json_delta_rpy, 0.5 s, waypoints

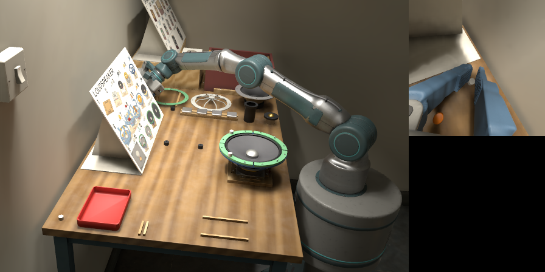R 888 29 19, 42 65 -63, 90 -38 21, 11. Base. Camera -15 1319 762, 35 -80 -49, -90 -44 8

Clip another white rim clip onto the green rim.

{"arm": {"position": {"x": -51.3, "y": -48.0, "z": 72.8}, "rotation": {"roll": 0.0, "pitch": 0.1, "yaw": 1.7}, "grip": 0.09}, "base": {"forward": -0.1, "left": 0.0, "turn_left": 0.0}}
